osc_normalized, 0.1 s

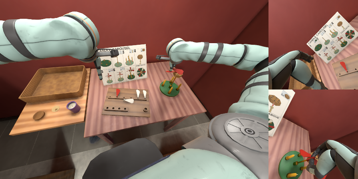R 454 -416 240, -8 -11 -99, 63 -77 3, 0, tips 15 30 90, 16 45 92, 5 37 53. L 467 -2 335, 0 0 -100, -100 0 0, 81, tips 13 10 103, 18 -89 104, 3 -90 105. Camera 131 -30 604, 55 -24 -80, -35 -94 4

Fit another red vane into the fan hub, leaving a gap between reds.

[-0.022, -0.097, -0.007, -0.008, 0.005, -0.111, 0.99, 0.000, 0.000, 0.000, 0.000, 0.000, 0.000, 0.000, 0.000, 0.000, 0.000, 0.000, 0.000, 0.000, 0.000, 0.000, -1.00, 0.000, 0.000, 0.000, 0.000, 0.000, 0.000, 0.000, 0.000, 0.000]
